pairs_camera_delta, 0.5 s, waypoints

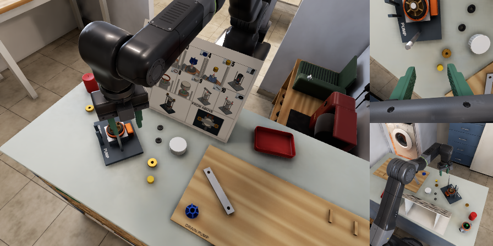R -147 7 540, -8 59 80, 90 -30 31, 50. Base. Camera 646, 9 -59 -80

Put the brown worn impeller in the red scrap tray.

position x=-62 y=-62 z=+38 rotation rx=+0.1 ry=+0.0 rz=+0.0 | base forward=+0 left=+0 turn_left=+0.0
